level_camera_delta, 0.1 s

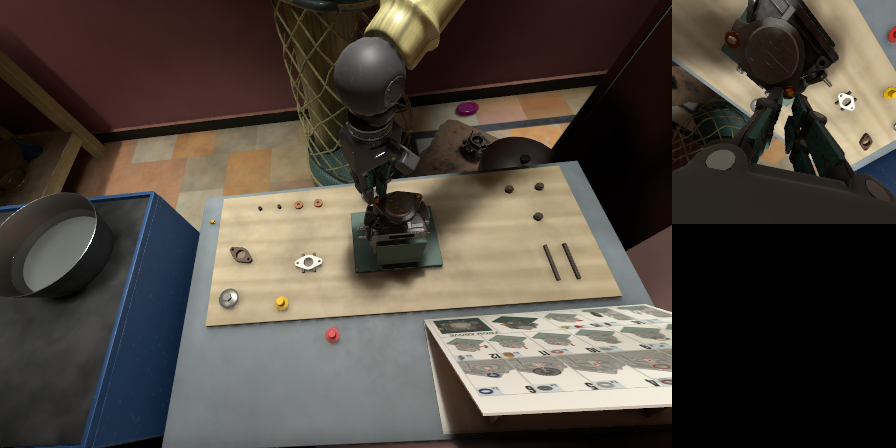R 14 489 341, 0 100 0, -87 0 -49, 14. Camera 670, -9 87 48, 99 10 0

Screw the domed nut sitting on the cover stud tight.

R500500500500498500500
